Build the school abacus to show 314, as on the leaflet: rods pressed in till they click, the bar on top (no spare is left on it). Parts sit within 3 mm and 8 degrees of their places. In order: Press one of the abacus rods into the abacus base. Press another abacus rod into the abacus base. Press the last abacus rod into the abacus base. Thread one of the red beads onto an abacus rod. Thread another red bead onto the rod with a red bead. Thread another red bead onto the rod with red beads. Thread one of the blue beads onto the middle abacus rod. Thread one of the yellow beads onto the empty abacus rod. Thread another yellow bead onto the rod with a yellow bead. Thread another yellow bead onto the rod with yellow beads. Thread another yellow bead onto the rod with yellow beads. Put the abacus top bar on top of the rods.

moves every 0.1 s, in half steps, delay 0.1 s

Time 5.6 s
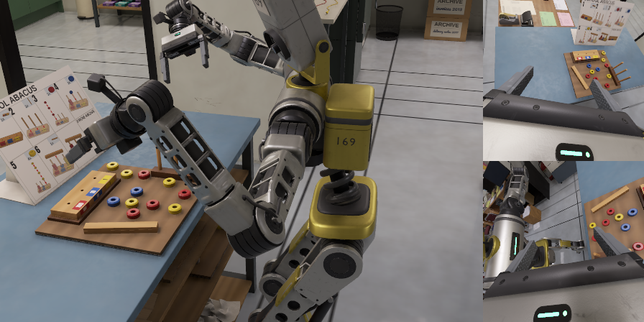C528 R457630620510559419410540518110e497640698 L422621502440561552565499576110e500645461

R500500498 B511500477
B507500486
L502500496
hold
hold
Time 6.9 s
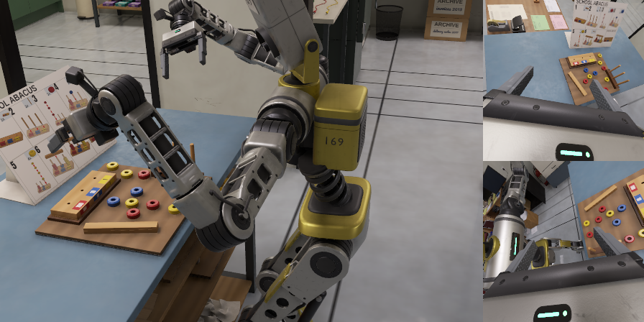C528 R455630627505559419411540524110e501640703 L413621510443561555569499572110e485646467

Le490506504
R500500502 L500506500500500498460
R497500516500506500500 L494532502504496492460
R496500534500512500500 L488562507505492482460
R494500544500514500500 L485582517505490476467
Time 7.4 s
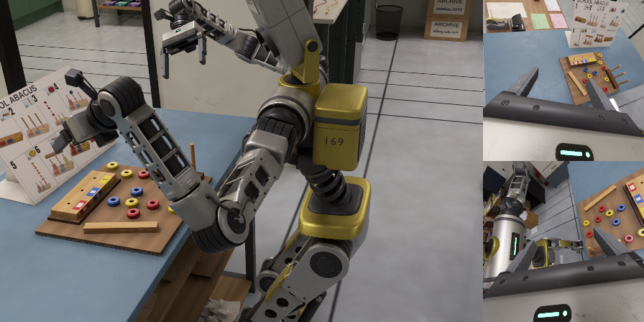C528 R454630629502559419412540526110e503640705 L412626510445562555568495574068e483651468

R496500548500514500500 L487592527505490474500
R496500552500516500500 L490596537505492474500
R499500556500518500500 L492596548503494474500
R501500564500520500500 L495590560501496476500e498514504
R503500568500522500500 L499584570501498476500e490510506
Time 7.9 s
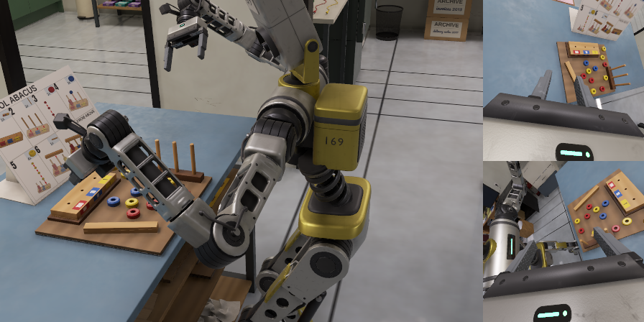C528 R454630641491558419416540538110e511641709 L409648518456572554559478578044e484657469

R505502570500522500500 L504576578501500478500e488488503
R507500570500522500500 L506566584499502482500e490460494
R509500562500520500500 L510550576499504488500e490444492
R510500550502516500500 L511536564500504490500e478476505
R510500542502514500500 L511532560500504492500
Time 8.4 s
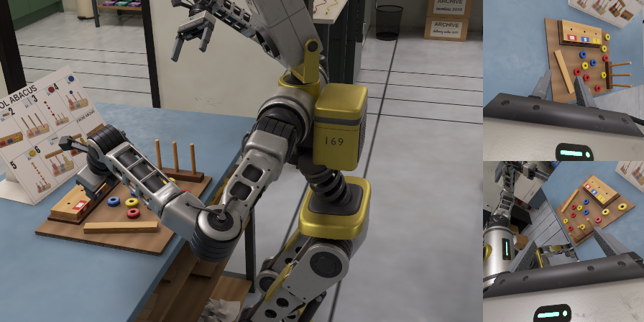C528 R455630660475558422426540554110e525641714 L410668539470579554555468577044e481651469

R510500546500516500500 L515532575498506492500
R514500553500518500500 L524534593496508492500
R518500553500516500500 L529528601494508494500
R518500547500514500500 L535522601494510496500
R516500541500514500500 L541516600494512500500
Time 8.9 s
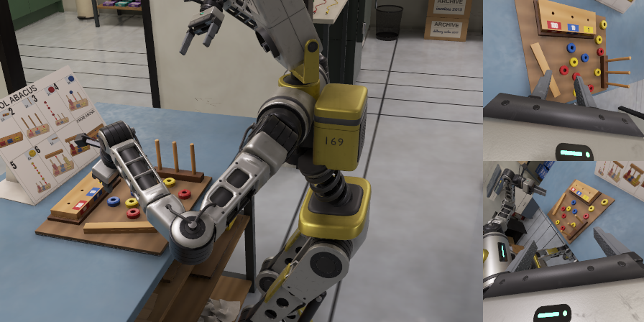C528 R459630674463558428435540565110e538641717 L417677564480583552557466575044e464665484

R516500537500514500500 L545514600492512502500
R511500524 L551510598492512504500
L554504594492512506500
L558502589492514508500
L564500587495516512500
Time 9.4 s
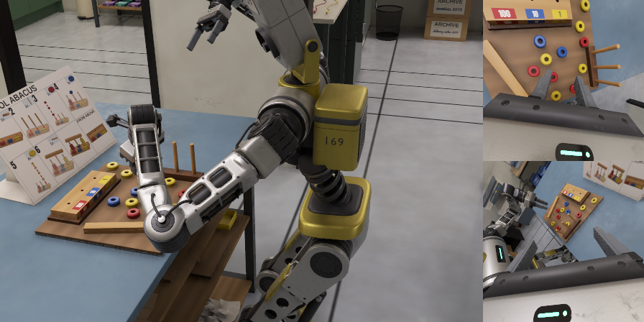C528 R462630681458558431441540570110e543640717 L428680588483586548565473571044e453670501

L570498581495516514500
L576496577493514516500
L577496569495514520500
L577496561497516520500e478474577
R500500500500502500500 L570498549497516520500e479466567
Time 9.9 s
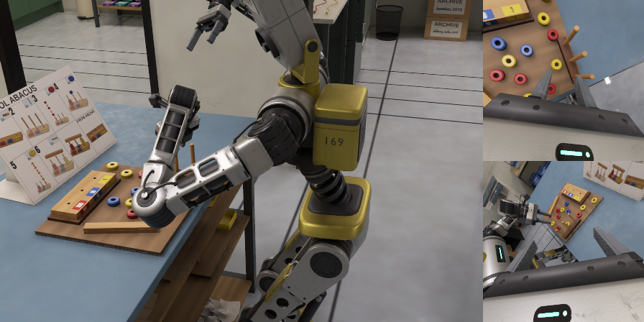C528 R462630681458559431440540570110e543640717 L448680609476586546578488562044e444671525

L560500537497514518500e483462557
L537504522498508510500e490472535
L512506509500504504500
hold
L500502500
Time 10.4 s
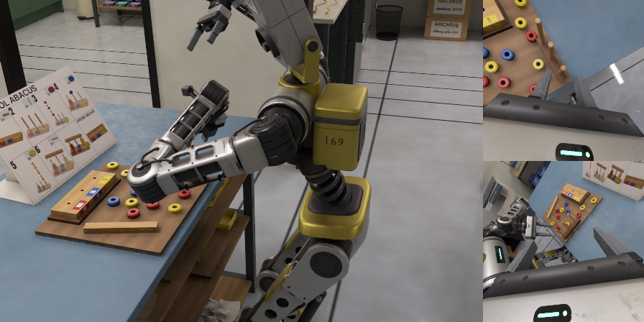C528 R462630681457559431441540570110e543640717 L460680618470583547584500554044e440663538

hold
hold
L494514506
L491532512
L487550517
L485558521
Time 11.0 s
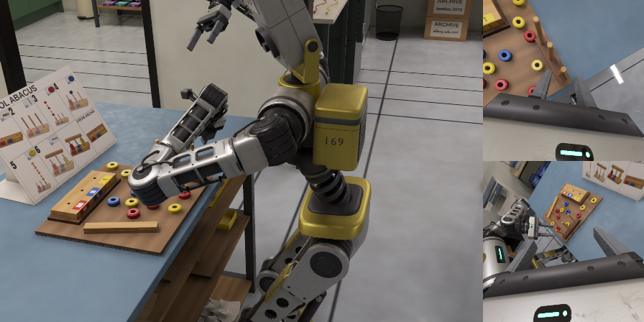C528 R462630681457559431441540570110e543640717 L459684619470583547584500554044e441665537

L485556521
L489546519
L492528510
L498512504
L498504502
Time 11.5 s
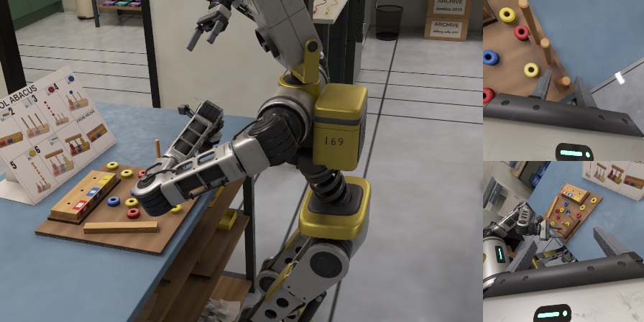C528 R462630681457559431441540570110e543640717 L456697624470583547584500554044e443672536

hold
hold
hold
L500498500500500500460
L500498500500500500460
L500500500500500500460
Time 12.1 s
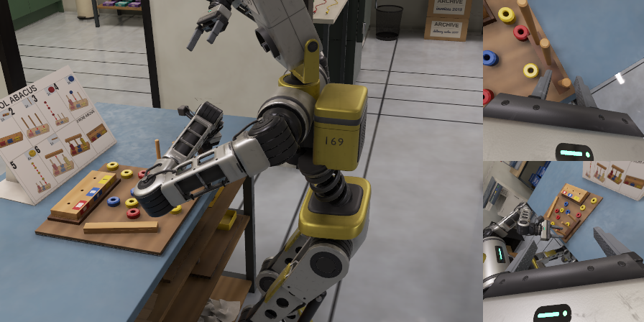C528 R462630681457559431441540570110e543640717 L456697625470583547584500554043e443672536

L500500500500500500488
hold
hold
L502494500
L502484500
L502468500
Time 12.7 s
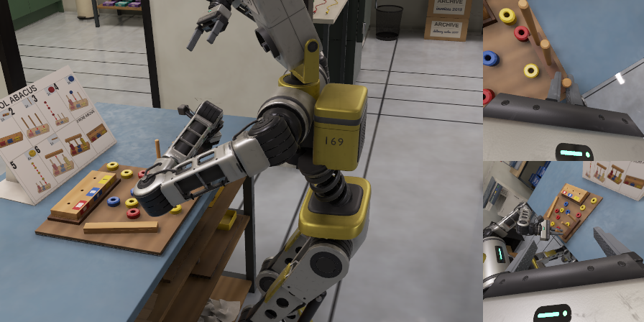C528 R462630681457559431441540570110e543640717 L456696624470583547584500554011e443672536

L500454500
L484452493500496498500
L455462478500490500500
L428476465500486500500
L414490460500482500500
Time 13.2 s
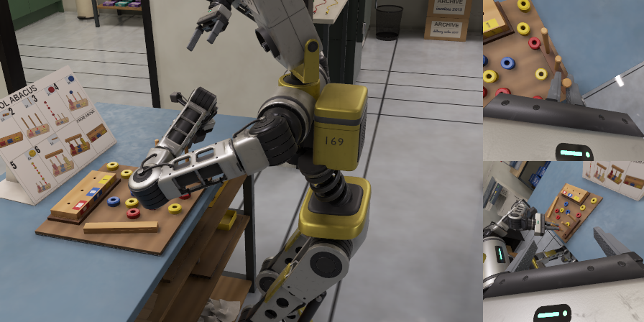C528 R462630681457558431441540570110e543640717 L449685621468583546582500558011e441666536

L406498456500480500500
L404500454500478500500
L406500452500478500500
L406500454500480502500
L406500454498480502500
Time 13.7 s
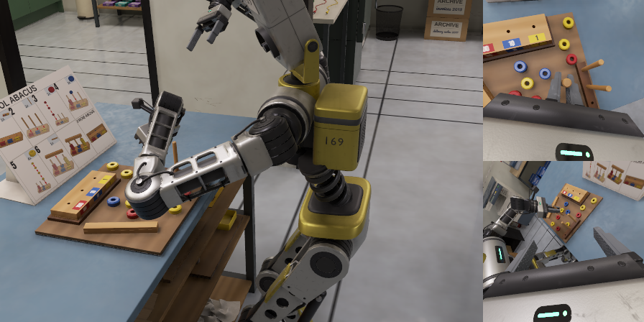C528 R462630681457558431441540570110e543640717 L424685609460583539569499572011e442664521

L406500454500480500500
L406500454500480500500
L406500452500480500500
L406498454500478502500
L406498454500478502500
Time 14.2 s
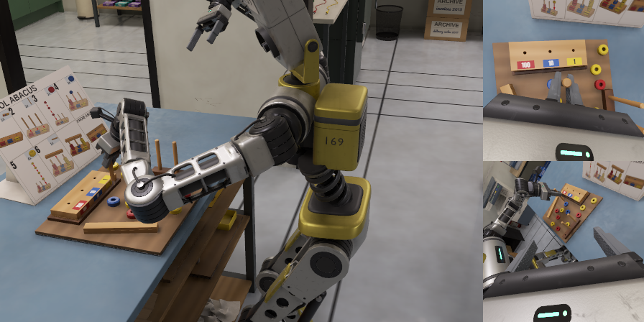C528 R462630681457559431441540570110e543640717 L398685597454584530554499584011e443661514

L406498454500480502500
L408500454500480502500
L420508460500482500500
L441520471500488500500
L463522484
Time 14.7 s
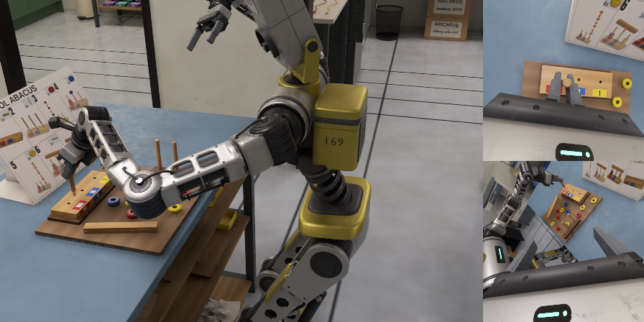C528 R462630681457559431441540570110e543640717 L375686585449584522538499592011e442659515

L486518495
L498508500
L502504502
hold
hold
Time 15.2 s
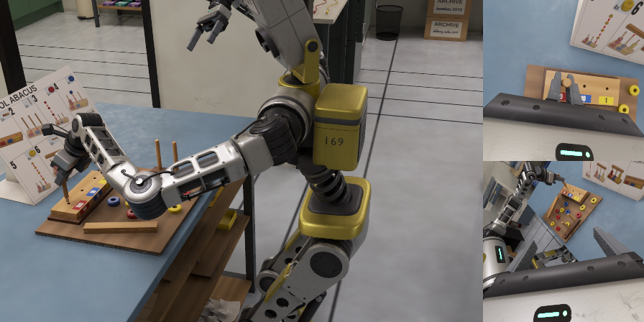C528 R462630681457559431441540570110e543640717 L371689583449583521537500593011e442660516

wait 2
L502500500
L502502500
L502504500
L502504500
L500508500
L500512500
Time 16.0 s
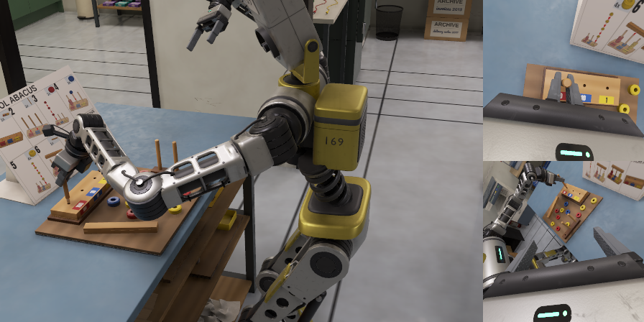C528 R462630681457559431441540570110e543640717 L372690584449583521538500593011e442660515

L500520500
L500524500
L500526500
L500524500
L500526500
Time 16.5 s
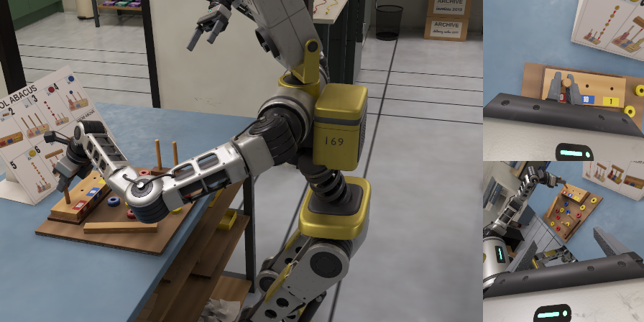C528 R462630681457558431441540570110e543640717 L372694584448583521538500593011e443662515

L500530500
hold
hold
L502516500
L502506500
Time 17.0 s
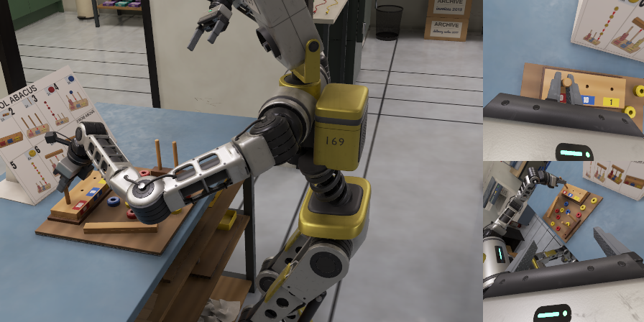C528 R462630681457558431441540570110e544640717 L372694584447582521537500593011e443662515

L502504500
L502502500
hold
hold
L500502500498500498527
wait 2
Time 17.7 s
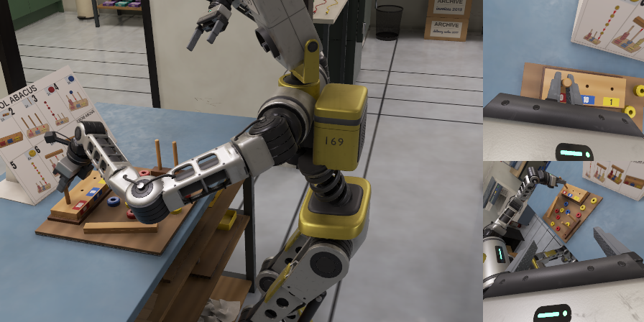C528 R462630681457559431441540570110e543640717 L372695584448583521537500593016e443662515

hold
hold
L500500500
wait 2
L524496491
L549492484500502500500
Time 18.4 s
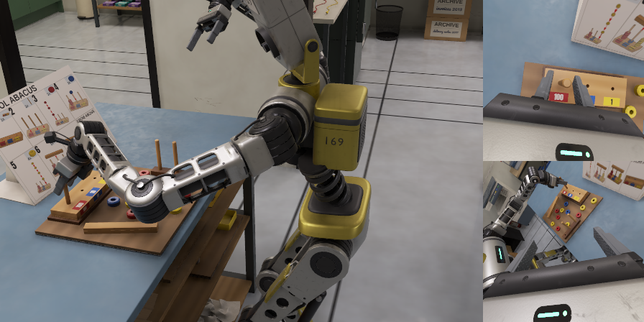C528 R462630681457558431441540570110e543640717 L374695583449583520537500593038e443662514

L576484490502506500500
L596480508502510500500
L603480529500512500500
L600478547498514500500e496496504
L597478558500514500500e489494521
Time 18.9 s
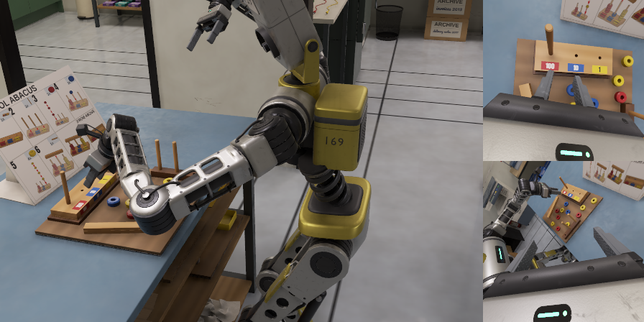C528 R462630681457558431441540570110e543640717 L395690586450583525544500590038e447663506

L597478560500512500500
L599478557500512498500
L597476558500512498500
L597476558500512500500
L597478558500512500500
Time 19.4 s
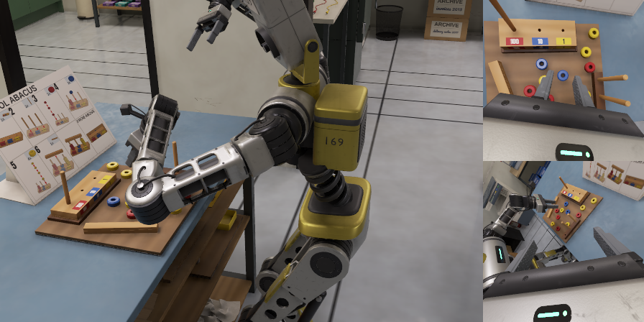C528 R462630681457559431441540570110e543640717 L422683601453583531554500584038e443663515

L597478556500512500500
L595480558500512500500e482470577
L583496562500512500500e481450571
L561516563500512500500e491468564
L520544553500512498500e502506534
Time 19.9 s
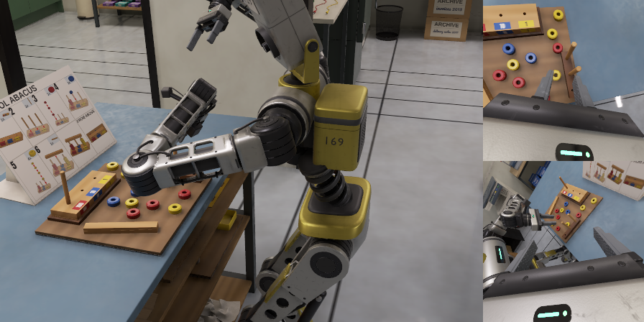C528 R462630681457559431441540570110e543640717 L446680618456582536563501577038e438657535

L486564543500510498500
L470568535500508500500
L471558529502506500500
L481536517
L490516504
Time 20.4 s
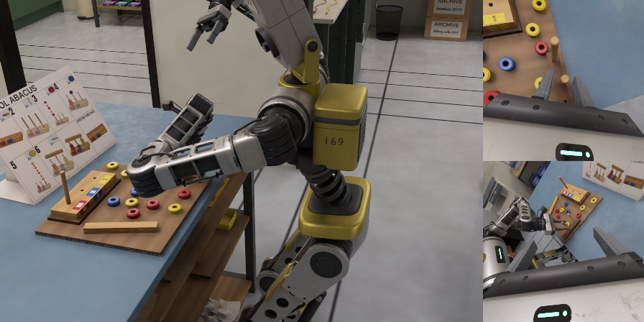C528 R462630681457559431441540570110e543640717 L443695628459583539569500573038e439662540

L496504500
L498502500
hold
hold
L500500500500500500462
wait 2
